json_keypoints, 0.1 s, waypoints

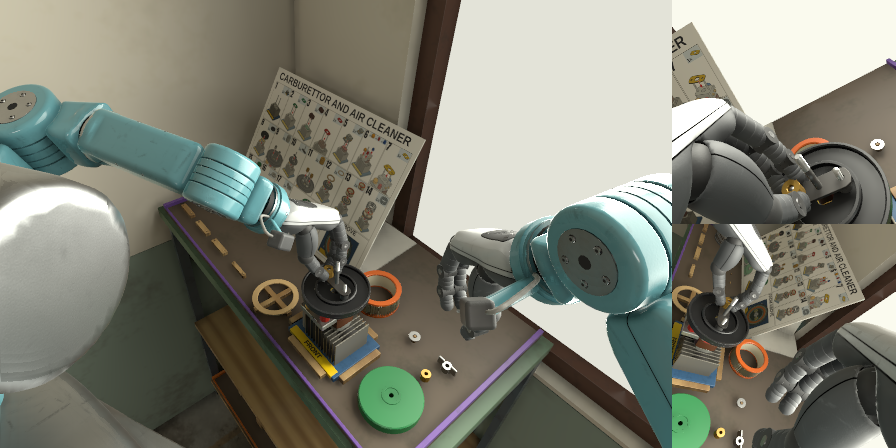R 400 -304 265, 0 0 -100, 84 54 0, 23, tips 15 28 124, 23 65 125, 7 65 126. L 485 -111 166, -3 -24 -97, -95 31 -5, 5, tips 17 -38 123, 24 -58 124, 6 -58 124. Base. Camera 82 -282 620, 71 28 -64, 40 -92 4
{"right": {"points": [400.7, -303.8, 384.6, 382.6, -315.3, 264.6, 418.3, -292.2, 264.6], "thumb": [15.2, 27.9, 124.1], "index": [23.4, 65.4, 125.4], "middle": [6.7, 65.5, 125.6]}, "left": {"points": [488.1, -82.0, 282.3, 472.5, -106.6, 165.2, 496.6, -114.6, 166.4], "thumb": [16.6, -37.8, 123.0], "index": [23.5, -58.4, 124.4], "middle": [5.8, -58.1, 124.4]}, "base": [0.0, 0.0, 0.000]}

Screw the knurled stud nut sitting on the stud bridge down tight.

{"right": {"points": [400.0, -303.8, 385.3, 382.0, -315.4, 265.3, 418.1, -292.5, 265.3], "thumb": [15.3, 27.7, 124.1], "middle": [6.6, 65.4, 125.6]}, "left": {"points": [505.4, -87.0, 283.1, 480.6, -103.3, 166.4, 493.8, -118.3, 167.4], "thumb": [15.9, -50.7, 118.0], "index": [22.4, -52.4, 122.5], "middle": [5.8, -50.9, 121.4]}, "base": [0.2, -0.1, 0.000]}
